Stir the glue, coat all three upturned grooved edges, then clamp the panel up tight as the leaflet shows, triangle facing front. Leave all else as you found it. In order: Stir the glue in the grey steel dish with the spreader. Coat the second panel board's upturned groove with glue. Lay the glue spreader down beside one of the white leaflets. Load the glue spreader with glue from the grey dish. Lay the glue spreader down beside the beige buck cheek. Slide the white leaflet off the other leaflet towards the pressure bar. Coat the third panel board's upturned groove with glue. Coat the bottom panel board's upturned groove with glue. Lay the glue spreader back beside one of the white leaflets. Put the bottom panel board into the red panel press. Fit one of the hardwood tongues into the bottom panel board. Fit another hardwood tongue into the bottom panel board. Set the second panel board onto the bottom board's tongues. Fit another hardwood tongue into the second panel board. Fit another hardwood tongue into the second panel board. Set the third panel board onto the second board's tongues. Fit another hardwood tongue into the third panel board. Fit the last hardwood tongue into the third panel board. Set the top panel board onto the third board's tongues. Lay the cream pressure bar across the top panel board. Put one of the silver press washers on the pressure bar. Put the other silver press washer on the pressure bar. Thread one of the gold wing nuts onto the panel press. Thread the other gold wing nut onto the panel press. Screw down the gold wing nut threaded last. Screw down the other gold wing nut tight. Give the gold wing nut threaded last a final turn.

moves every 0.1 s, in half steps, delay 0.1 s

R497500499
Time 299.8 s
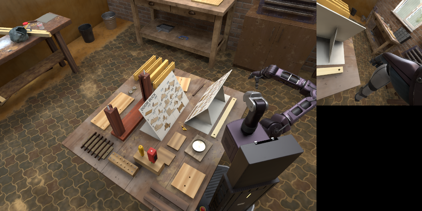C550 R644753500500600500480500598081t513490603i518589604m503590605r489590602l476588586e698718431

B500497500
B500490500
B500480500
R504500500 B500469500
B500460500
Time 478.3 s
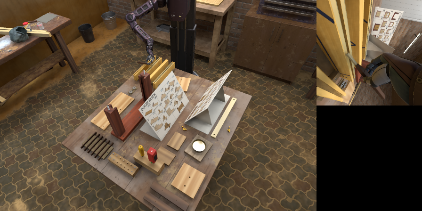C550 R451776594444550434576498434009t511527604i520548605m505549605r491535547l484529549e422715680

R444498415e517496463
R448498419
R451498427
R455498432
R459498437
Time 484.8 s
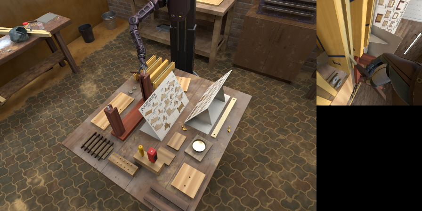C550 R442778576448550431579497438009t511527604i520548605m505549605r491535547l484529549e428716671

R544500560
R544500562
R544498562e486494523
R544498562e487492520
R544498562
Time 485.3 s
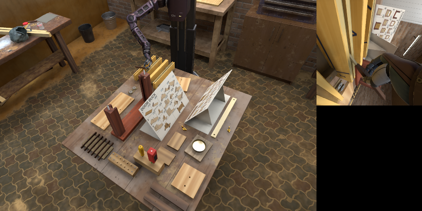C550 R451778590448550431579497439009t511527604i520548605m505549605r491535547l484529549e424715676

R542500563
R544500562
R544500562
R544500560e496510517
R542500561e497510514
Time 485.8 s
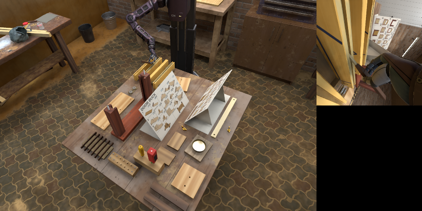C550 R462778607448550431579497439009t511527605i520548605m505549605r491535547l484529549e422717683

R544500560e499512513
R544500562
R544500562
R541500559
R528500536
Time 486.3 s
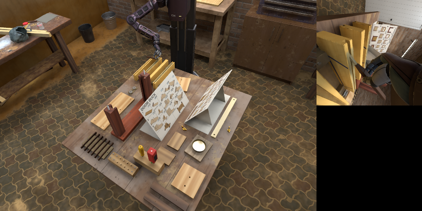C550 R472778622448550431579497438009t511527605i520549605m505549605r491535547l484529549e422722686

R512500514
hold
hold
R475500460e496480489
R449500421e494466479
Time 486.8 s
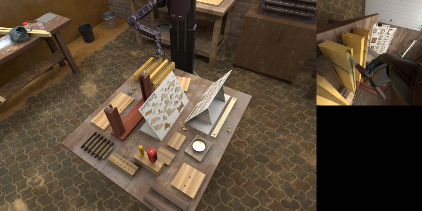C550 R472778622448550431579497439009t511527605i520548605m505549605r491535547l484529549e422721686

R433498398
R433498398
R434498401
R435498403e509484468
R436498405e513486462
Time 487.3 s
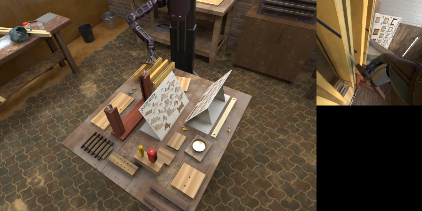C550 R457778599448550431579497438009t511527605i520548605m505549605r491535547l484529549e422716681

R439498406
R443498413
R448498419
R455498432
R460498438
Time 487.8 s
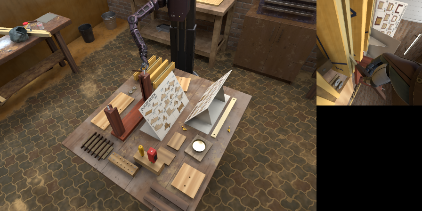C550 R441778575448550431579497439009t511527605i520548605m505549605r491535547l484529549e428717671

R464498443
R467498449
R477500464
R489500483
R511498511
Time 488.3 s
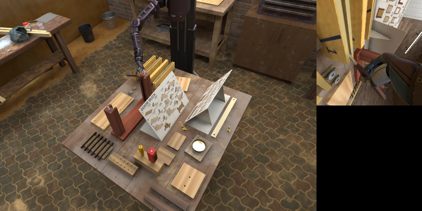C550 R434778564448550431579497439009t511527605i520548605m505549605r491535547l484529549e434722666

R528496538e474466510
R538498556e467458520
R539500560
R541500559
R542500561
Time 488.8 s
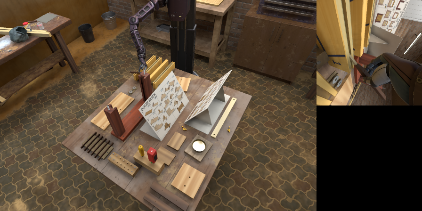C550 R442778576448550431579497438009t511527605i520549605m505549605r491535547l484529549e428716671

R544500562
R544500560e483490522
R544498560
R544498562
R544500562
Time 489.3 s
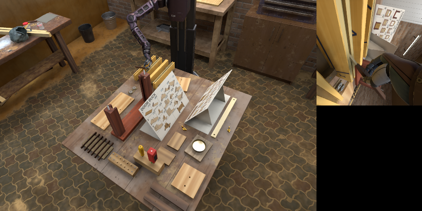C550 R451778589448550431579497438009t511527605i520548605m505549605r491535547l484529549e424714675

R542500563
R542500561e494504517
R544500560
R544500562
R544500562
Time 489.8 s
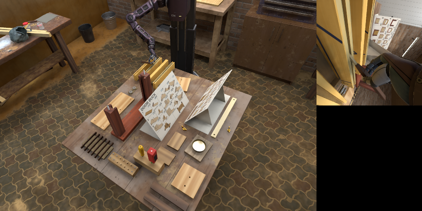C550 R462778607448550431579497438009t511527605i520549605m505549605r491535547l484529549e422716682

R544498562
R544500560e500516511
R544500562e504518509
R540500557e504524516
R526500537e502520516
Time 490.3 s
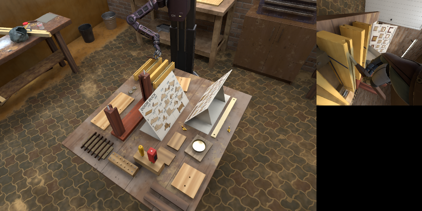C550 R471778621448550431579497439009t511527605i520549605m505549605r491535547l484529549e422719684

R512500514
hold
hold
hold
R503478501
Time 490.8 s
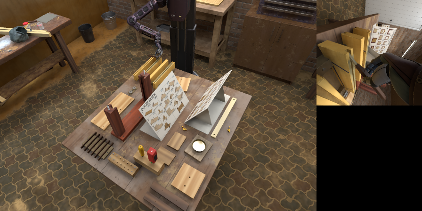C550 R474778624448550431579497439009t511527605i520549605m505549605r491535547l484529549e422722686

R500454500
R493440494500502500500
R485438484501506502500
R466434468499514503500
R447432454497520503500e489450494
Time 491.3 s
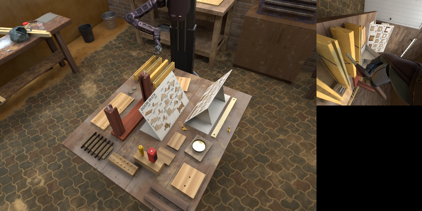C550 R471766622446550432577498436009t511527605i520549605m505549605r491535547l484529549e420717687

R437430445497524503500
R434428443499526503500
R435428444499526503500
R435428446499526503500
R435428446497526503500
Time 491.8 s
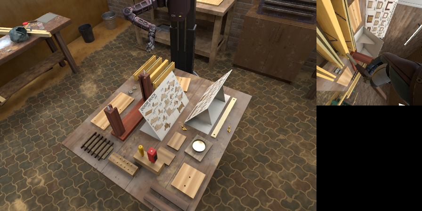C550 R455749609432548445562498422009t511527605i520549605m505549605r491535547l484529549e417705686

R436430444497524503500e502458484
R436430444497524503500e503454481
R441432448498524501500
R461454466498516501500
hold
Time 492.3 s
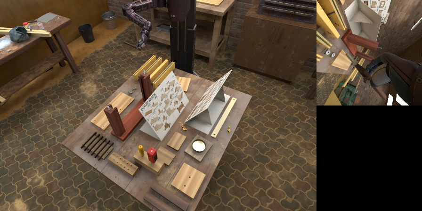C550 R437731595421546460544498410009t511527605i520549605m505549605r491535547l484529549e418693681

hold
hold
hold
hold
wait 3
B500501500
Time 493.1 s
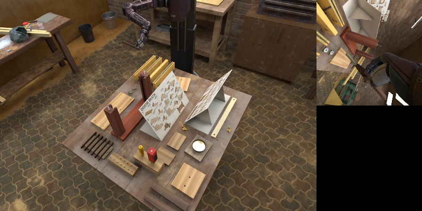C550 R437731595420545460544497410009t511527605i520549605m505549605r491535547l484529549e418693681

B500504499
B500508498
R506498500 B501513496
B501517495
B501522494
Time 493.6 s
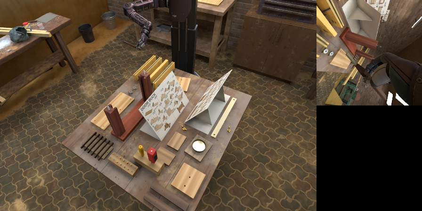C550 R440731594420545461543497410009t511527605i520549605m505549605r491535547l484529549e421693681

B501526493
B502530491
B502534490
B502538489
B502542489
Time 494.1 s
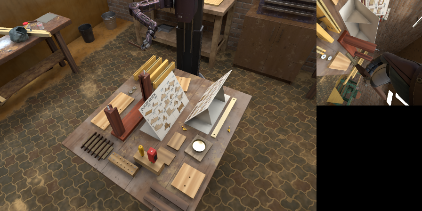C550 R452731591419545463540497408009t511527605i520549605m505549605r491535547l484529549e437693677

B503546488
B503549486
B503552485
B503555484
B503558484
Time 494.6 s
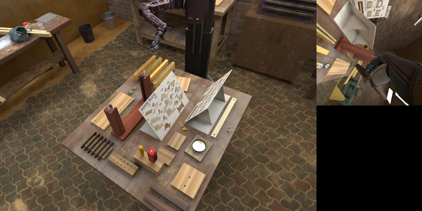C550 R470731584417545468535497406009t511527605i520549605m505549605r491535547l484529549e459693672

B504562483
B504564482
B504567481
B504569480
B504570480
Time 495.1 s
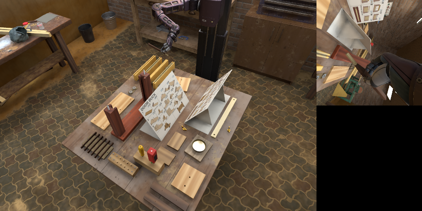C550 R493731575415545473529497404009t511527605i520549605m505549605r491535547l484529549e489693663

B504572480
B505574480
B505574479
B505575479
B505577478
